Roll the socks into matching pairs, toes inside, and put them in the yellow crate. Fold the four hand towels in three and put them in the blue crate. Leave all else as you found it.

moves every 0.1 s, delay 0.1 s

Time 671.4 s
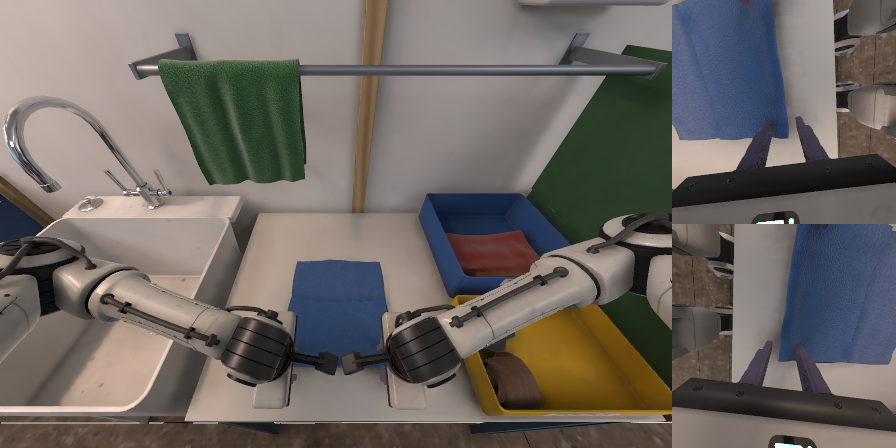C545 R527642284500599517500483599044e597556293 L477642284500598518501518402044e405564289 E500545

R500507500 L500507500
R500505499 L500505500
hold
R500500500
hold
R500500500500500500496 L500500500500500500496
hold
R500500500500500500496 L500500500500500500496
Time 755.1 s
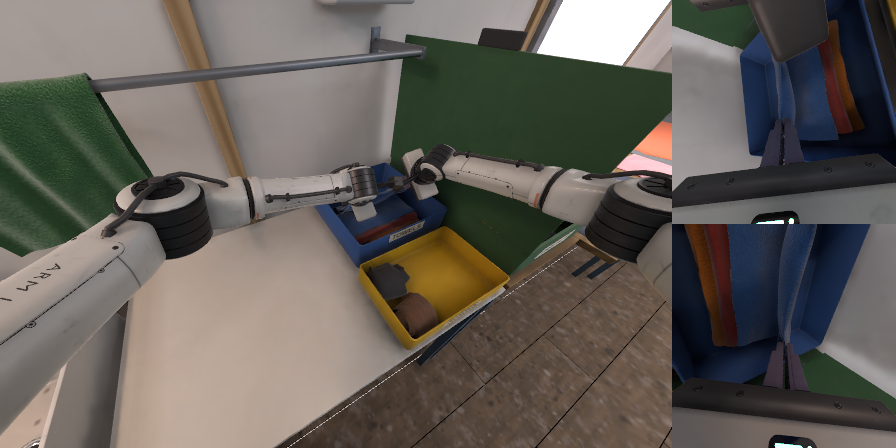C545 R556615407499573568463437568005e591547298 L516614386506572569537563431003e449550301 E500545

R509517482492500497500 L509517483493500497500e502503499
R508515485492500496500 L508516485493500496500
R508515486492500496500 L507516486492500496500
R506514487493500496500 L506515487493500496500
R504508492 L505509492
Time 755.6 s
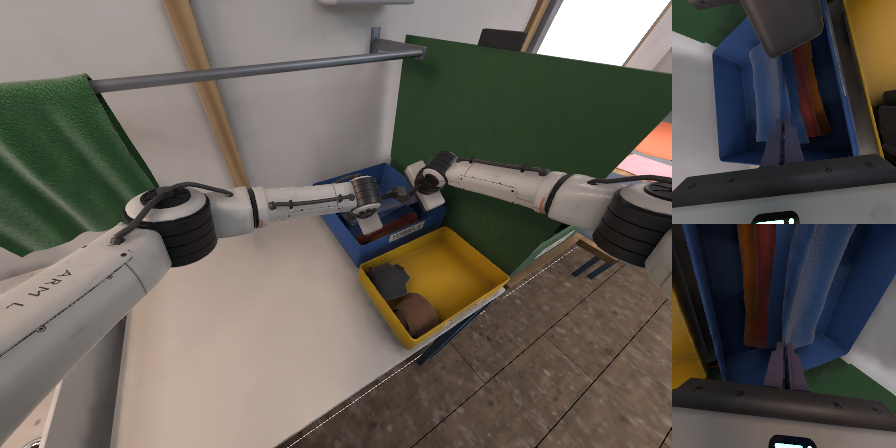C545 R561623399504581558459448575005e593547297 L520622378510579560540552425003e449553301 E500545

R501503497498500499500 L502503498498500499500
L500500500499500500500
hold
hold
hold
R502501498497500499500 L502502497497500498500
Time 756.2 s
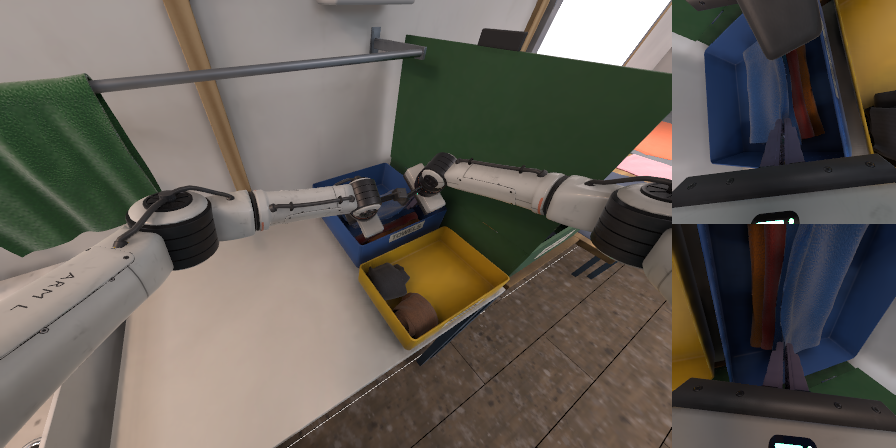C545 R562625397506583555458452577005e592548297 L521624376512581557541548423003e449554300 E500545

R503503495494500497500 L504503493495500497500
R503503494494500496500 L504504492494500497500
R503503494494500496500 L504505492493500497500
R504503494493501496500 L504505492493500497500
R503504494493501497500 L504504492493500496500
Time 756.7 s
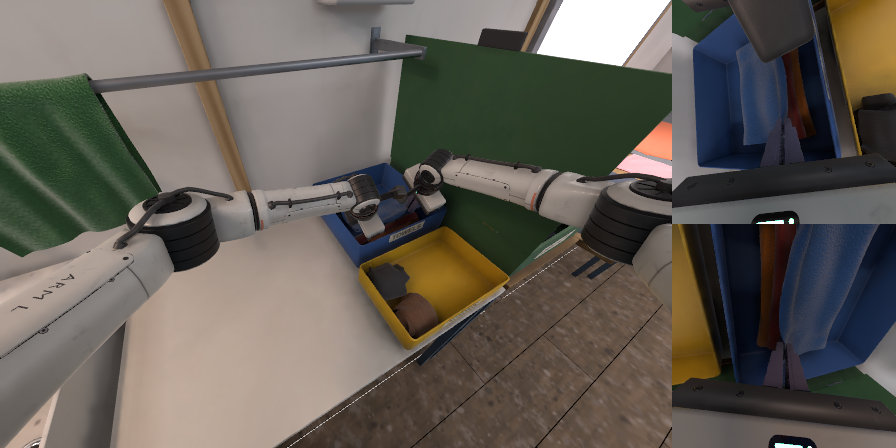C545 R563627395510587548456461581005e590548298 L523626373516585550543540419003e449555300 E500545

R503504494493500496500 L503504493493500496500
R502504494493500496500 L503504494493500496500
R501502496495500498500 L503502496
hold
hold
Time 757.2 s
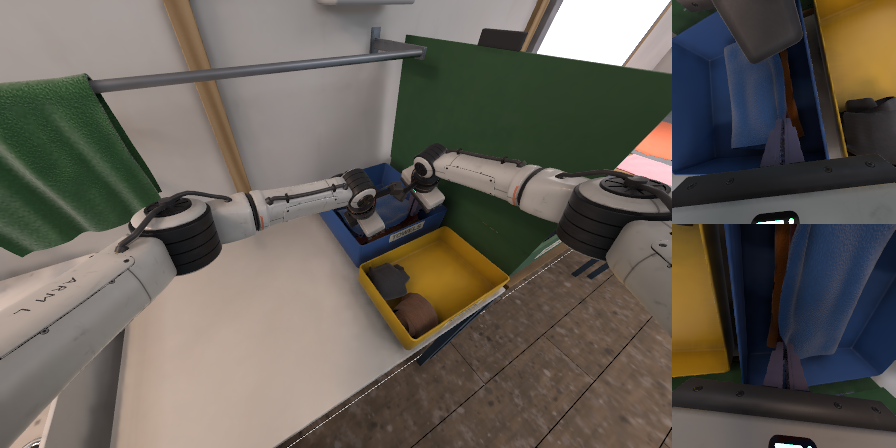C545 R564628392515592537455473585005e583548300 L525628369521589540545528415003e449557300 E500545

hold
hold
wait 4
R500501502502500501500 L498501502502500501500
R499502504505500502500 L497502504504500502500
R498503504506500503500 L497503504505500503500
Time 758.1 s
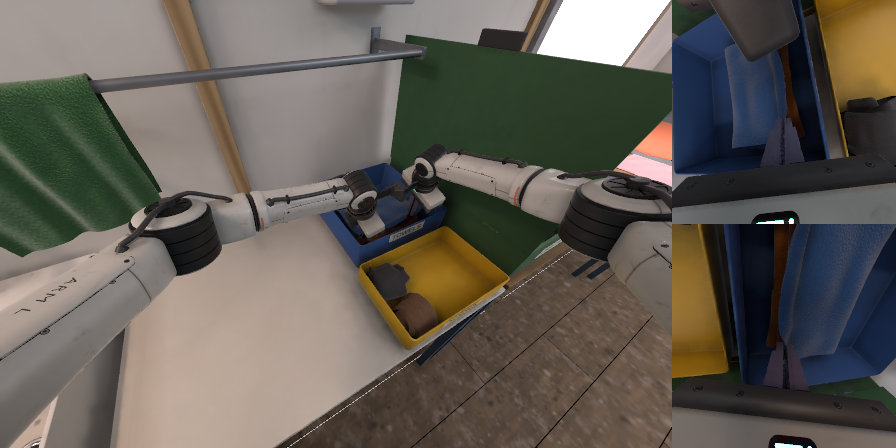C545 R564629393514591539455470584005e584548300 L524628370520588543545530416003e449557300 E500545

R497503504505500503500 L497503504505500503500
R498501503503500502500 L499501503504500502500
hold
R500500500501500500500
R500500500
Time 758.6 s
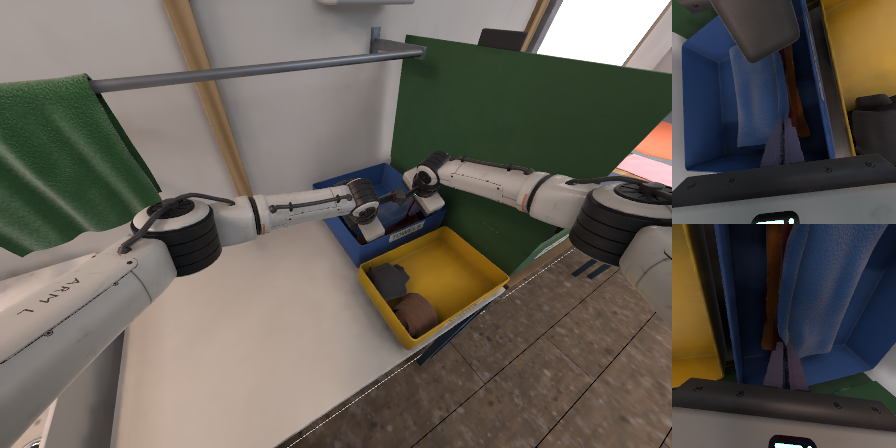C545 R563629394511589545456464582005e588549299 L524629371517586548544537418003e449557300 E500545

hold
R500500500500500500523 L500500500500500500525
hold
hold
hold
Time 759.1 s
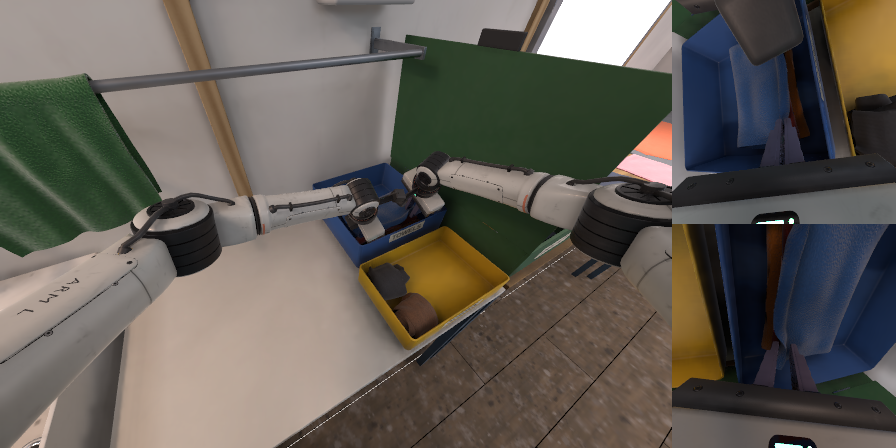C545 R563629394511588545456463582028e588549298 L524629371517586548544537418012e449557300 E500545

hold
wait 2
R500499500
hold
hold
L500499500499500500500
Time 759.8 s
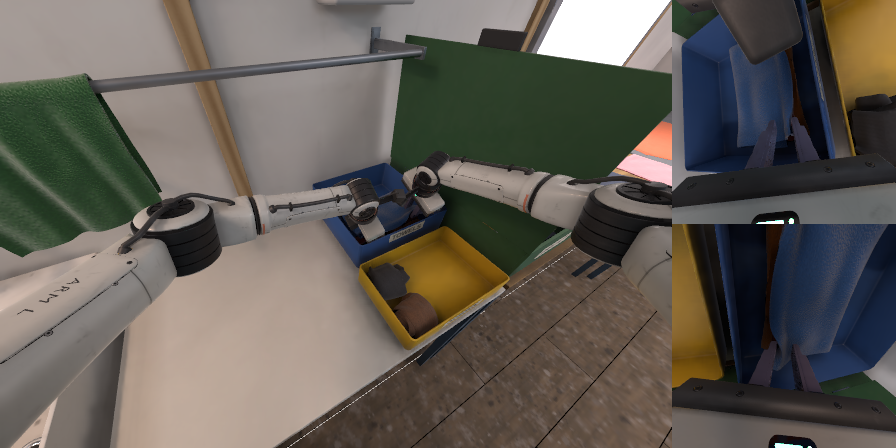C545 R563629394511588546456463582028e588549298 L524629371517586548544537418028e449557300 E500545

R501498499498500499500 L500497499498500499500
R501496497497500499500 L501495498497500498500
R501494497496500498500 L501495498496500498500
R501494496496500498500 L500494498496500498500
R498490495496500498500 L497490496496500498500
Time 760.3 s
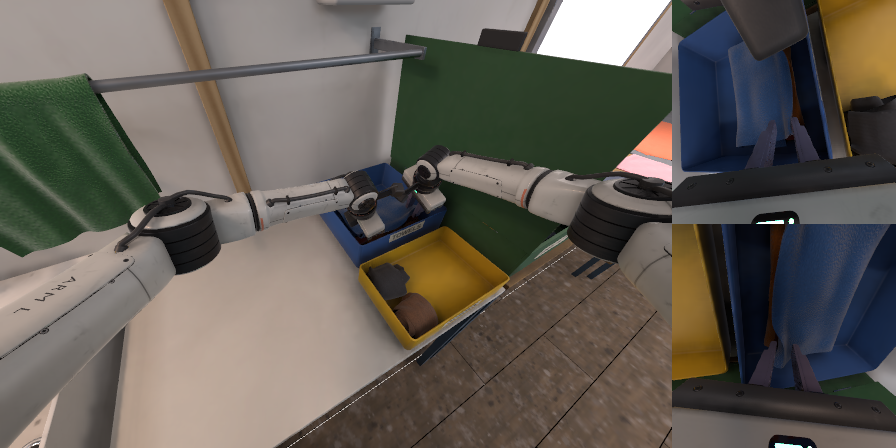C545 R564627393513590541455468584028e587548299 L524627370519588544545532416028e449557300 E500545

R496485492496500498500 L494485494496500498500
R494483491496500498500e497486502 L494483493496500498500e487489503
R494483490496500498500 L493483493496500498500
R492479490 L492480491
R491476490499500499500 L490476490
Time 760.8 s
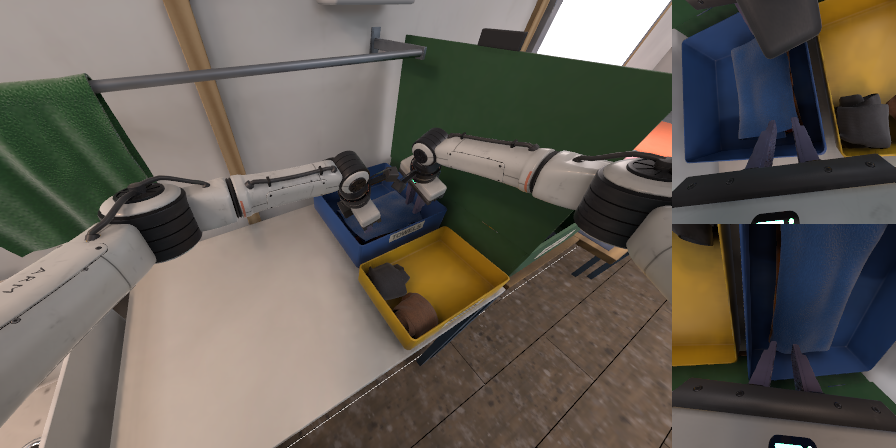C545 R561619388516592535454476585028e585542300 L521618367523590538546524415028e443552301 E500545

R491474489 L490474489
R491476490 L490476490
R494485494 L494486494
L499496498
hold
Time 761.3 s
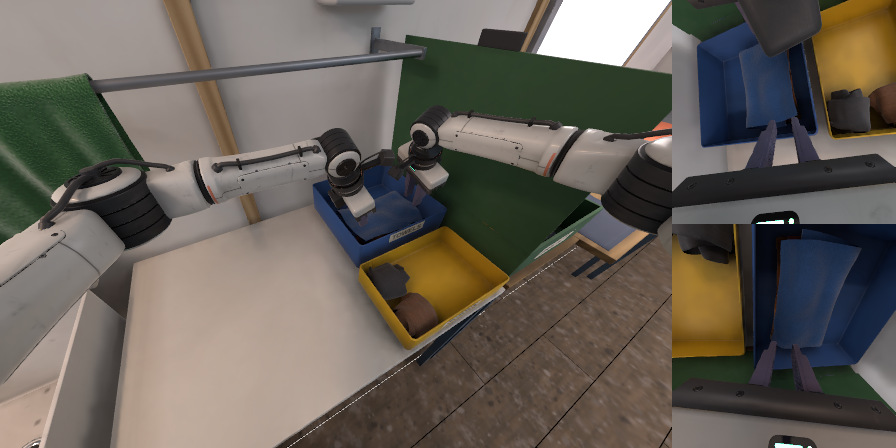C545 R557607384517592535454476585028e588536299 L516607362523590538546524414028e435547302 E500545

L500500501
R500501501500500501472 L500501502500500501472
R500505510503500502500 L504505512503500502500
R501510520507500503500 L509510523507500503500
R501513524508500504500 L510513528508500504500
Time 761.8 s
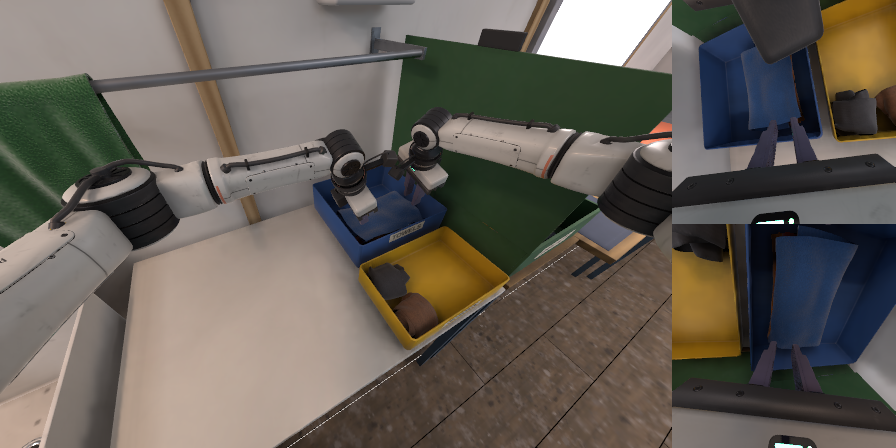C545 R557609387515592537455473585027e588536299 L518609366521589540545528415014e437547302 E500545

R501513524508500504500 L510513528508500504500
R501512523509500504500 L510512528509500504500
R500512523509500504500e496509502 L509512528509500504500
R498513520507500504500 L504513524507500504500e523504495
R496512518506500503500 L498513519506500503500
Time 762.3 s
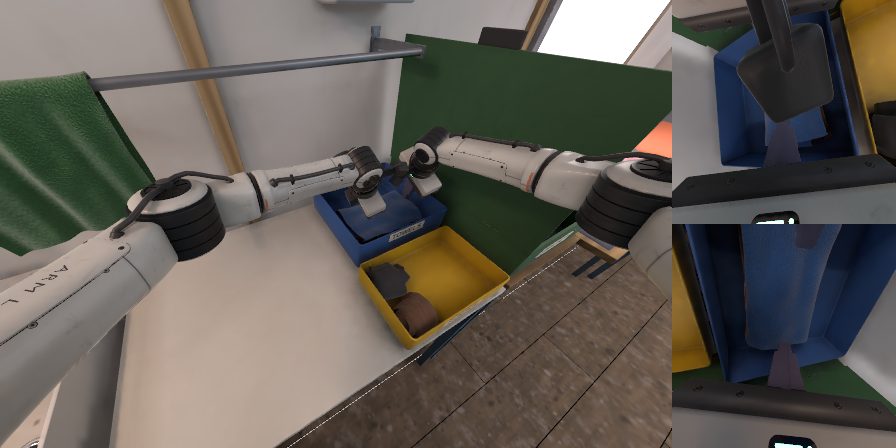C545 R557616400508586551458457580000e586542300 L523615381514584553542543420000e452550301 E500545

R496513517506500503500 L495512517507500502500
R495514516506499503500 L495514516506500502500
R496513517506500503500 L496513517506500503500
R496513516506500503500 L497513516506500503500
R497513510 L497513510
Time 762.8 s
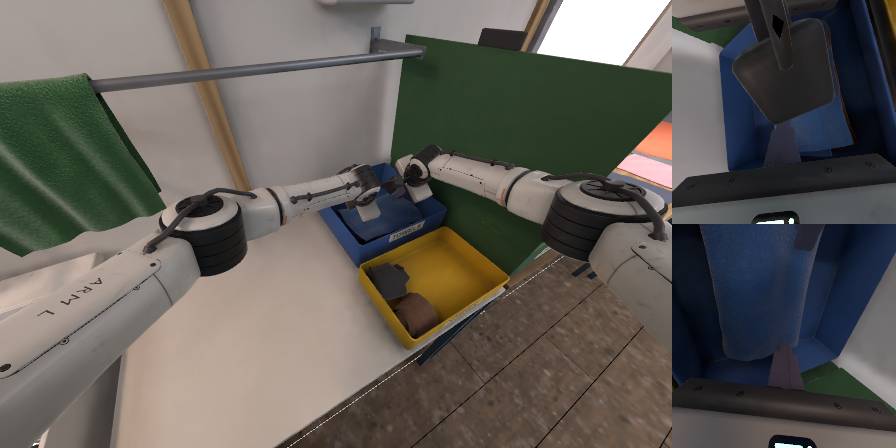C545 R555624409503580559460446575000e580550301 L520623391509578562539554426000e460555298 E500545

R498512505502500500500 L498512505502500501500
R498511503502500500500 L499511503
R500512502 L499512502
R499507501 L499507501501500500500
R499502500
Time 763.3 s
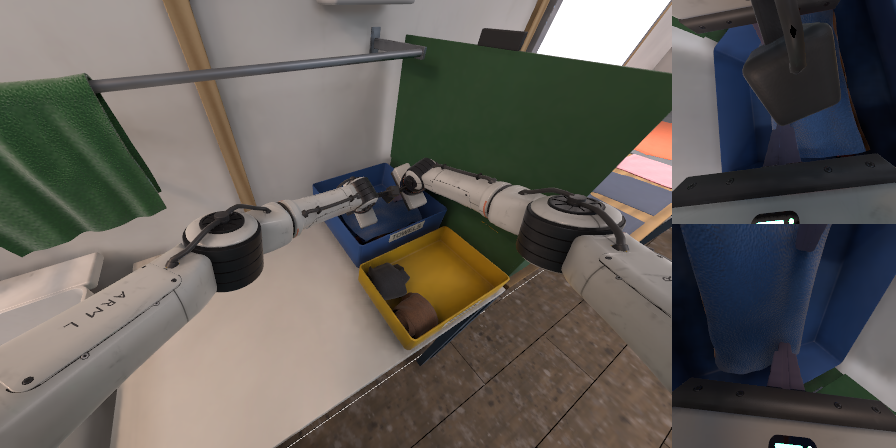C545 R554630411502578562461443572000e574556301 L519630393508577564539557427000e465559296 E500545

hold
hold
R500501501501500501500 L500502501501500501500
R499501502502500502500 L499504502
R499501503502500501500 L499503503502500501500
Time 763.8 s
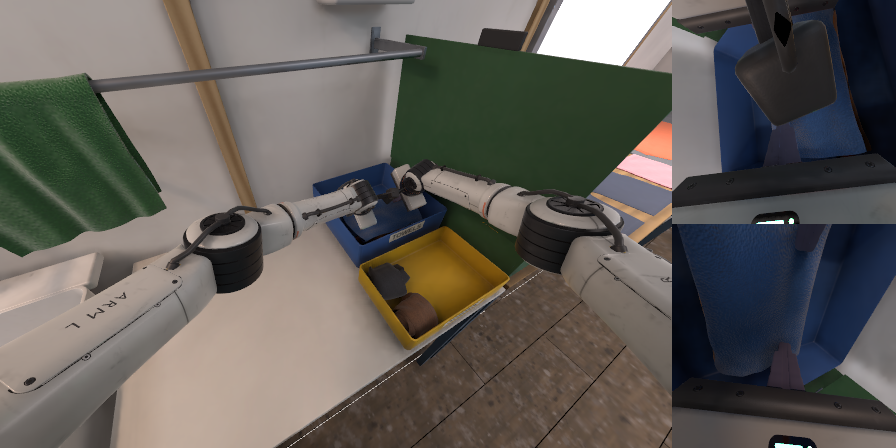C545 R554631412501578563461442572000e574556301 L519631393508576565538558428000e465559296 E500545

R498500504502500501500 L498501504503500501500
R497500504502500501500 L498500504503500502500
R498500504502500501500 L498500504503500502500
R498500504502500501500 L499500503503500501500
R498500504502500501500 L497500504503500501500
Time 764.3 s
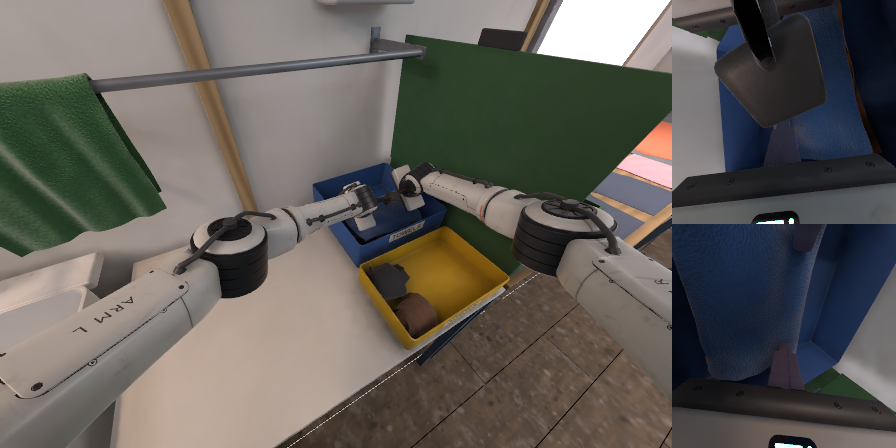C545 R553631414500575566463439570000e573557301 L518631395506572569536563431000e467561295 E500545

R497500504502500501500 L497500504503500502500
R498500504502500501500 L498500504503500502500
R499500502
hold
hold
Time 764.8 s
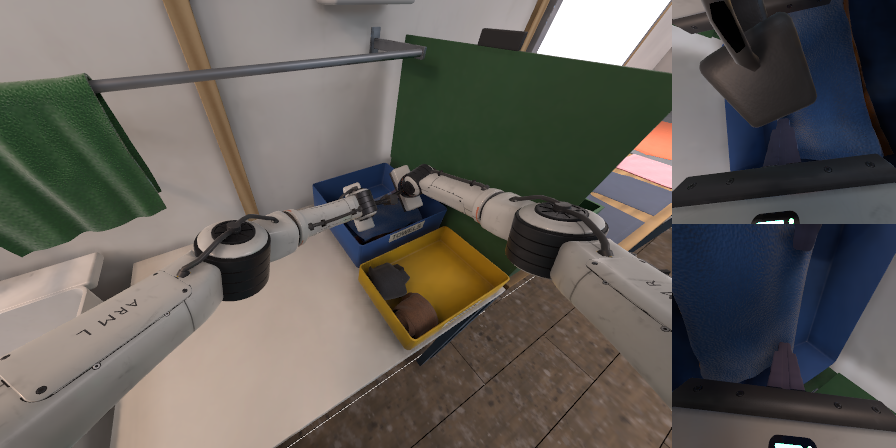C545 R552631415498573568463436568000e572558301 L517631397504569572535566434000e468561294 E500545

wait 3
L499501500
hold
hold
L500500500
hold
R500498499 L500498499
R503488495498500499500 L503488495498500499500
R505477490497500498500 L505477490495499497500
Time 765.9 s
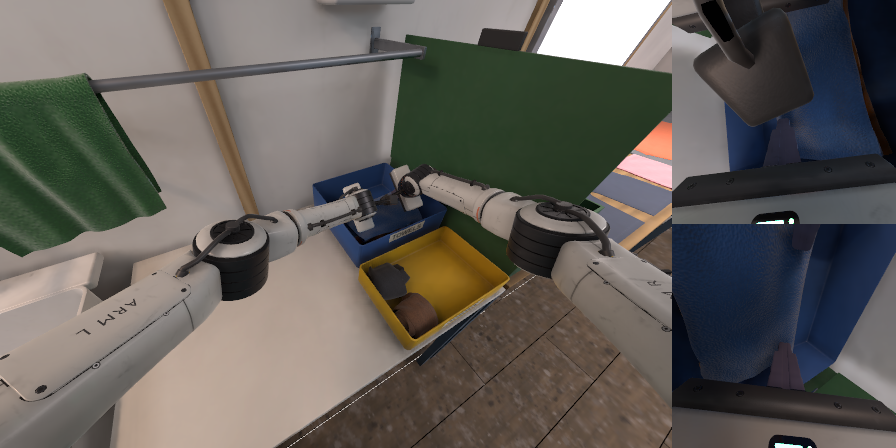C545 R552631415499573568463436568000e573558300 L517631397504569572535566434000e467561294 E500545

R506472488496500498500 L507471488494500497500
R505472487 L505472487495500498500
R495473483501500501500 L494474485500500500500
R486475477506501502500e532479490 L482474483506501502500
R481475474509502503500 L476474482508501503500
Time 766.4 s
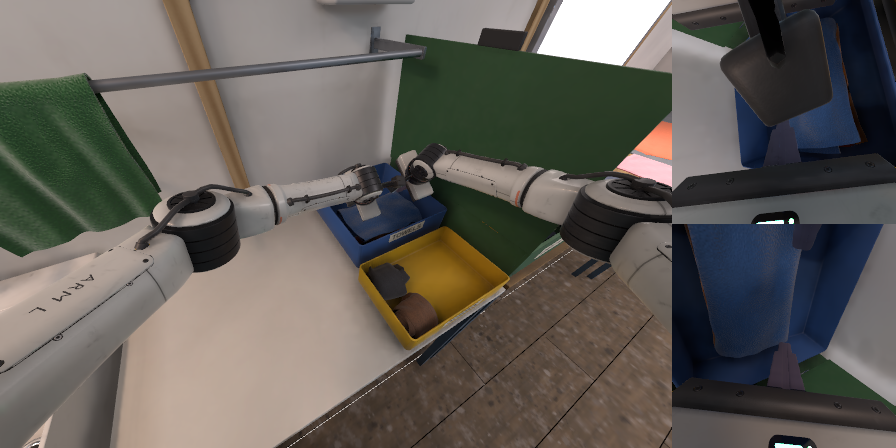C545 R553616408500575566462439570000e587547299 L518617390506573568537561430000e455553300 E500545

R480474474509502504500 L475474481509501504500
R480475474508501504500 L476474481509501504500e465484502
R480474474509501504500 L476474481509500504500e469483500
R480473474510501504500 L475474482509500504500e471485498
R481474475509501504500 L476474482509501504500e473486497
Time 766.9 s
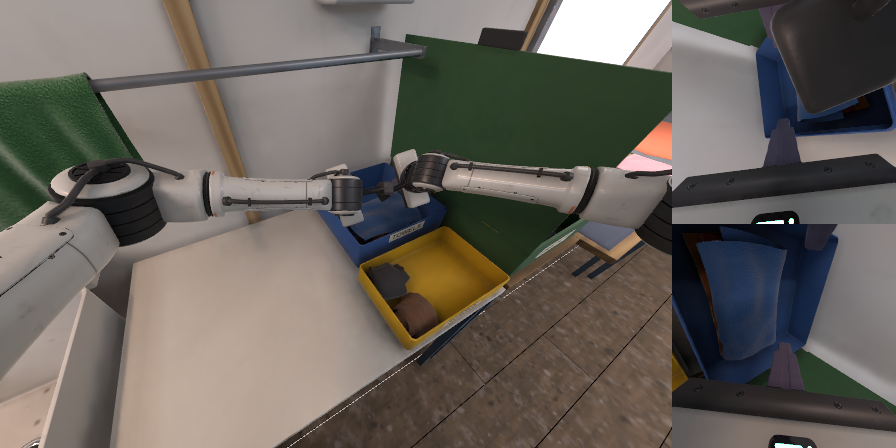C545 R543601393498563578469425559000e600541293 L505601379503561579531575442000e433544302 E500545

R480475475509502504500 L476474482509501504500
R480475475509502503500 L476474481509500504500
R480474475509501503500 L475473481509500504500
R480475474509501504500 L475475481509500505500
R475483473510502504500 L470483481510500505500
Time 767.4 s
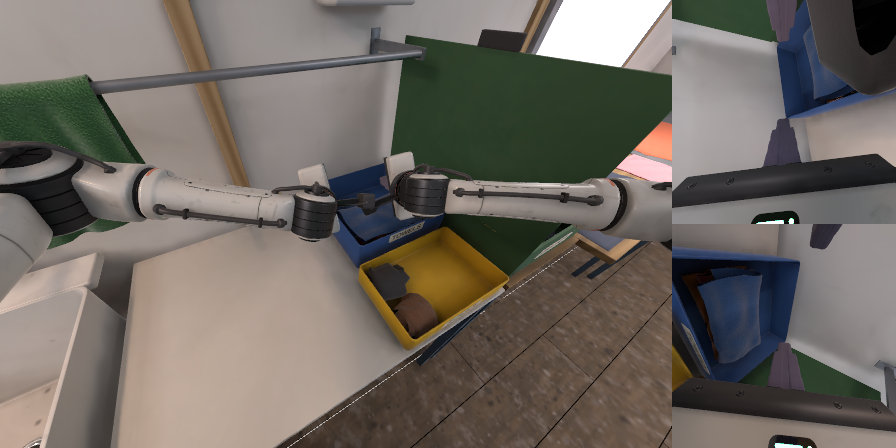C545 R532587379496547588476414545000e603542292 L492587368501546589525586455000e419538299 E500545

R468492472511502504500 L463492480511501505500e470497488
R464497472512502504500e471516514 L460496480511501505500e469499485
R465497472512502504500 L460496479511500505500e469503485
R465496471512502504500 L460497478512500505500e471503484
R465498471511502504500 L460499478512501505500e471505481
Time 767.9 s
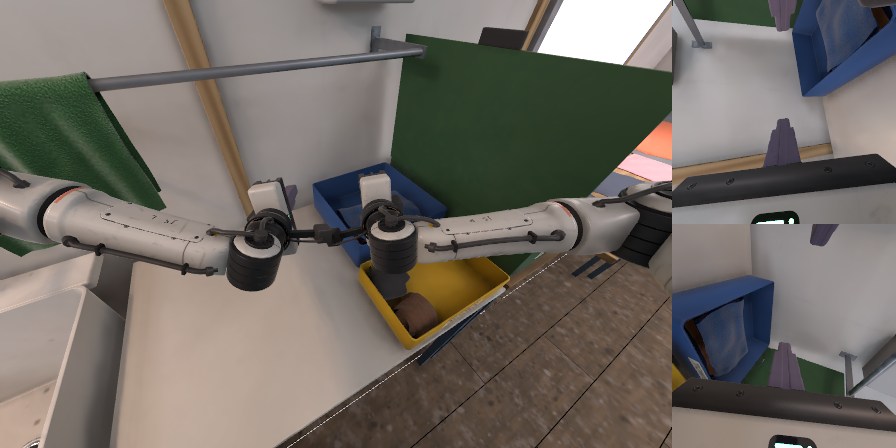C545 R515580363496527596485405526000e592548297 L472580356499527596516595473000e402536292 E500545

R465496472511502504500 L461497479511501505500e467510477
R465497471511502504500 L461497479511501505500
R465497471512502504500 L461496479512500504500e458528458
R465496471512502504500 L461496478512500504500e457533447
R464496471511502504500e456531490 L460497478512501505500e462523441
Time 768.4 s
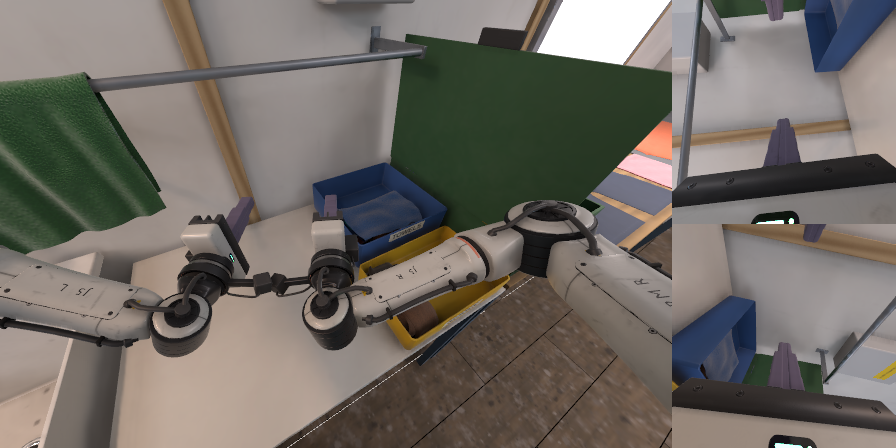C545 R496579346498505600494400505000e567559301 L450579344499505600507600495000e382544275 E500545

R467497473511502504500e466546480 L463496479511501505500e468511444
R481498483507501502500e481534483 L477497487507501503500
R494499494 L493498496503501501500
hold
L500501501
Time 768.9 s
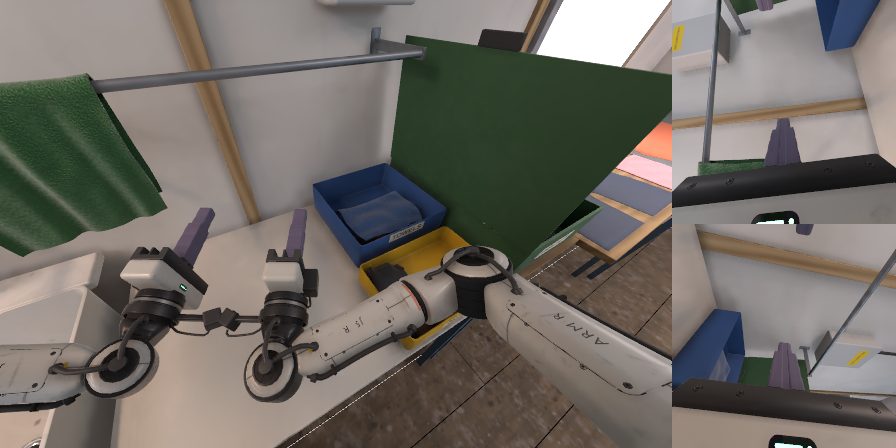C545 R483578335501490600499400490000e552574295 L435577335501490600500600510000e370549253 E500545

hold
hold
B500500503
B500500513
B500500527
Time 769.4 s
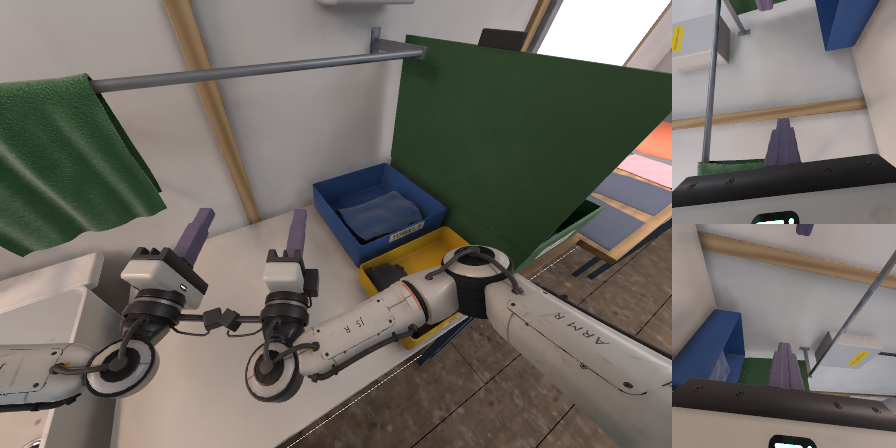C545 R482578335500490600499400490000e552574294 L435578335501490600500600510000e369549253 E500545

L499500499 B500500541
R499500499 B500500553
L499500499 B500500562
R499500500 L499500499500499500500 B500500567
B500500570
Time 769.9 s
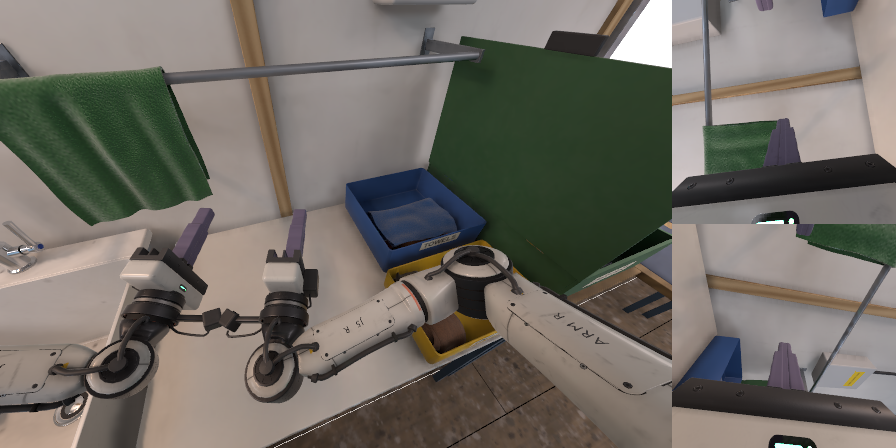C545 R482578335500490600499400490000e552574294 L435577335501490600500600510000e369549253 E500545

B500500569
B500500565
B500500557
B500500547
B500500535
